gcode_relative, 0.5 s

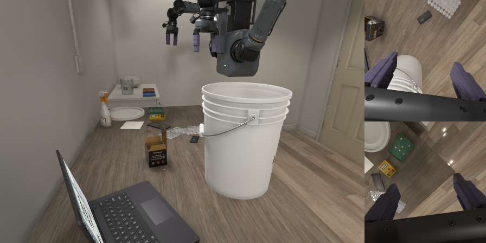R 380 -369 512, 6 1 -100, -62 -79 -4, 94. L 307 369 477, 0 0 -100, -92 -38 0, 94. Base. Camera 584 1373 489, -15 -93 -33, -99 16 0

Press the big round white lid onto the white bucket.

M100 (base) 33.9 -98.2 0.0
